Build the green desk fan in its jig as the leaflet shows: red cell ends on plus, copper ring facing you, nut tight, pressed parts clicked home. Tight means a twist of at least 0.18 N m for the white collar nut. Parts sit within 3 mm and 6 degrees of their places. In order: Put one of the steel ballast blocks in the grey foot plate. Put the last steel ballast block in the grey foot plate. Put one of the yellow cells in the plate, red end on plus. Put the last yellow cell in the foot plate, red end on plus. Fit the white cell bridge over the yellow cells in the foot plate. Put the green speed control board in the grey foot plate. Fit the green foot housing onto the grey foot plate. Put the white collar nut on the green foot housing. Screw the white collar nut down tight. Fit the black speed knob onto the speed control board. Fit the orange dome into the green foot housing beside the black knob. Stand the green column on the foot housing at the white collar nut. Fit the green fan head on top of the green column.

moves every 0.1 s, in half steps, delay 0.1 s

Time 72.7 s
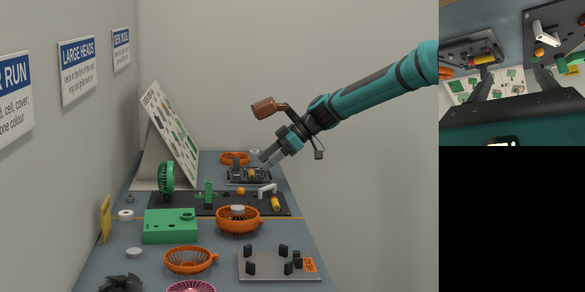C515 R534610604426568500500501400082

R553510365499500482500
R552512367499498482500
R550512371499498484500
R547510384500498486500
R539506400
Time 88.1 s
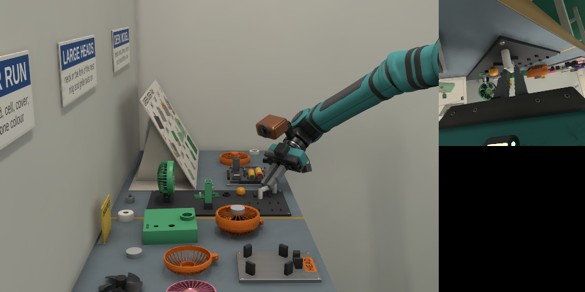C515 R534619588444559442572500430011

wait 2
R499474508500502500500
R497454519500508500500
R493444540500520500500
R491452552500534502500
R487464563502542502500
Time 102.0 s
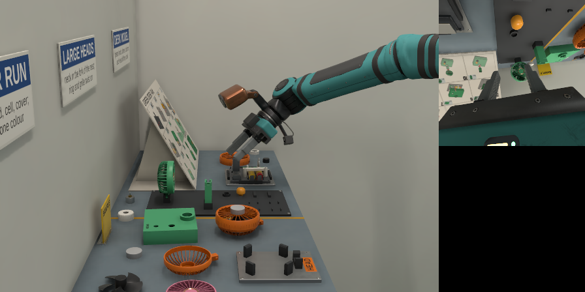C515 R509599592431568476534501406051

R443504360503446493500
R443506362503448493500
R445510361503448493500
R445514361503448493500
R445522361503448493500
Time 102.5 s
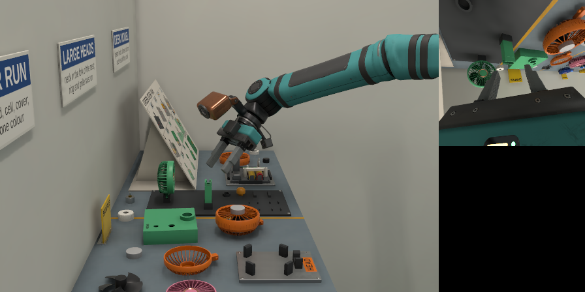C515 R498600566446572456564501423051

R446528365503452495500
R448532377502464498500
R455532394502476500500
R469524428500488500500
R485514460
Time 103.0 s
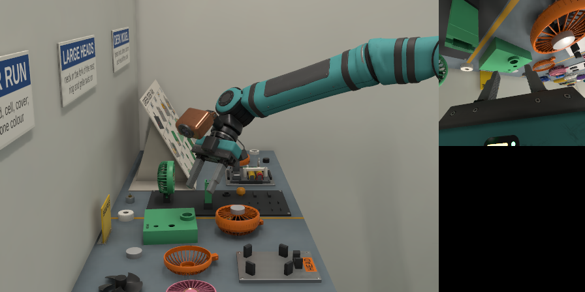C515 R488606542461575446582500442051

hold
hold
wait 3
R502498502
hold
hold
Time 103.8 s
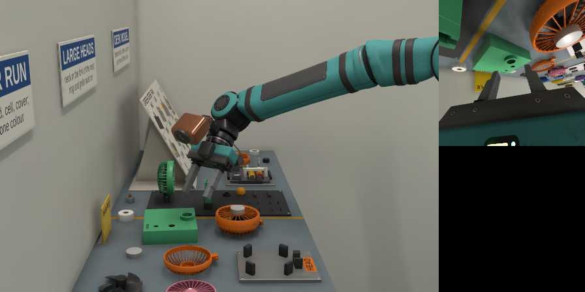C515 R487608539462574445582500443051

R489508484493500505500
R478518467484500511500
R468528455476500516500
R470534457475500517500
R478536467482500513500
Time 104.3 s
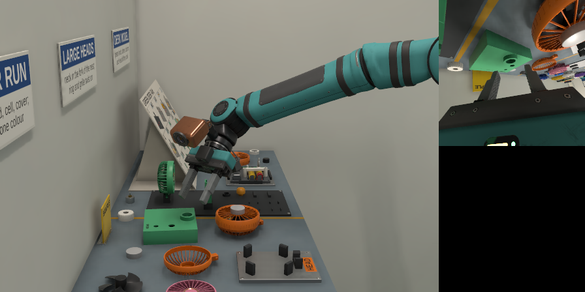C515 R484610535459569440582500443051

R491536481
R497528492
hold
hold
R502498500500500500460
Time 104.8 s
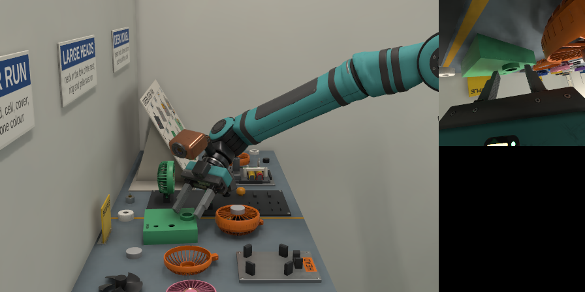C515 R481616531455562435582500443051

R502498500500500500460
R502498500500500500461
hold
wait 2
R502468502500502500500
R503434506500506500500
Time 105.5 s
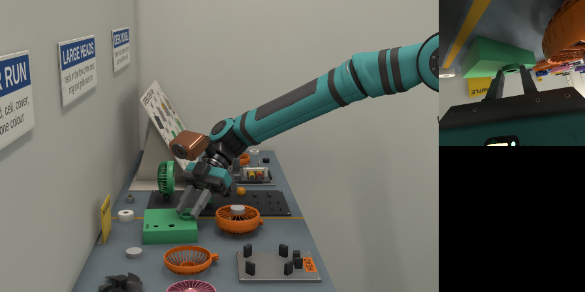C515 R481617531455562435582500443032

R503394518500520500500
R506374532500536502500
R504374544500554502500
R505386552500568502500
R506400558500574502500
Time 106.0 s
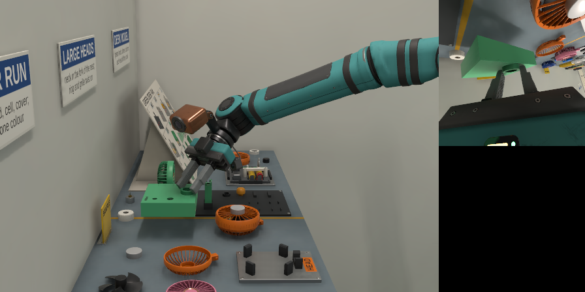C515 R482600535446562442573500432032

R509410563500578502500
R512418569500578502500
R515424574500578500500
R519430582502578500500
R521434586502580500500
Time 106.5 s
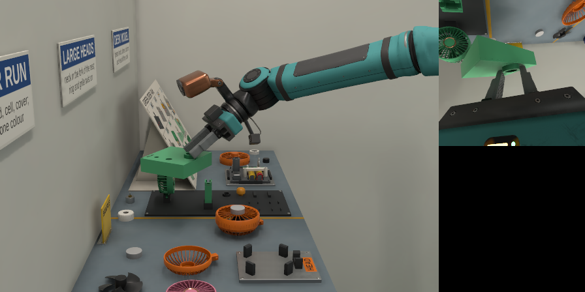C515 R483581549424562479526499403032

R524440591502580502500
R527446593502578502500
R527452595502576502500
R529460592502574502500
R528466590502570502500
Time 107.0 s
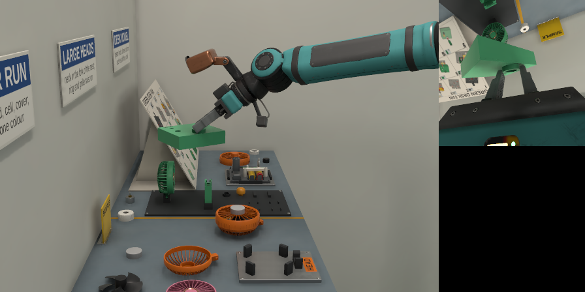C515 R488571567424562520474499403032

R530470588502568502500
R532476590502568500500
R534482591502570500500
R537488597502574500500
R538492601504576499500
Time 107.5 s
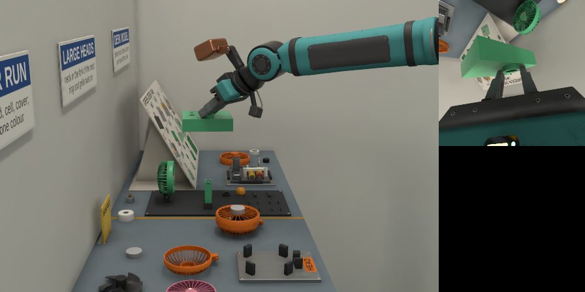C515 R493566584441562551434499425032

R541498604504578499500
R542504602504578499500
R544512600502580500500
R546518598502580500500
R545526594502580498500
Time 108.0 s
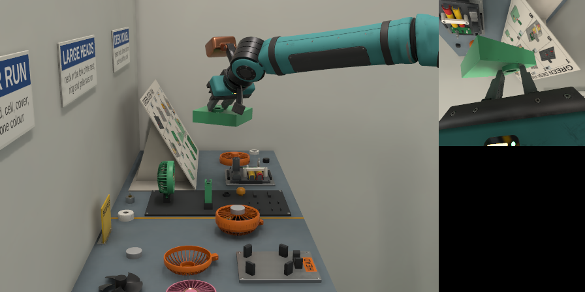C515 R501567604473562574406499467032

R544534590502580498500
R543542584502580498500
R542548578502580498500
R541558572502578498500
R538566566502578498500
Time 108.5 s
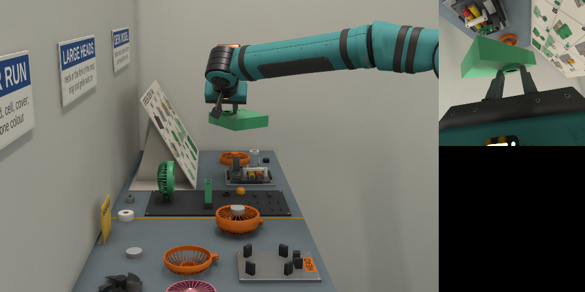C515 R508573619510562578401499514032

R537586562502576498500
R534604557502570498500
R526618544500552498500
R520620531500534498500
R511606516
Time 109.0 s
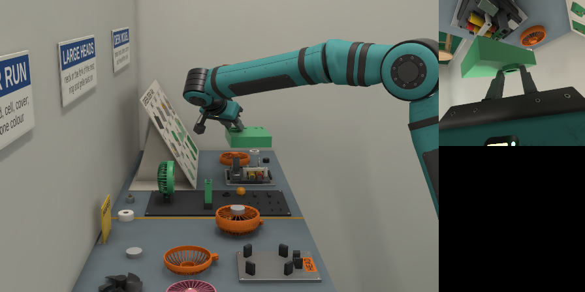C515 R515590632545562564419499559032

R505586507500508498500
R502556502
hold
hold
hold
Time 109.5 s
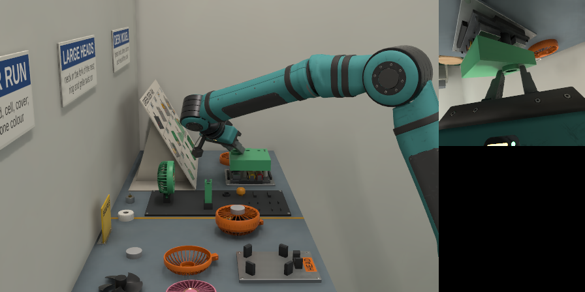C515 R516606634551561560424500565032

hold
R502500498
R500504498500500498500
R499508496
R500510498502500498500
R502510498
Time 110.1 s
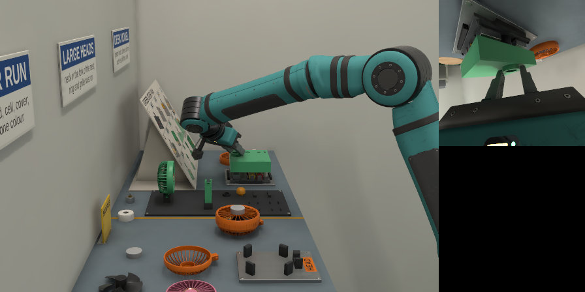C515 R516608634551561560424500565032

R502510498
R502510498
R502510498
R502512498
R502512498
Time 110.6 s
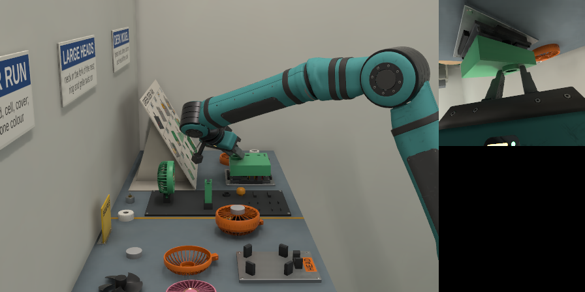C515 R516610634552560561424500565032

R502512498
R500512498
R500512500
R500512500
R502510500
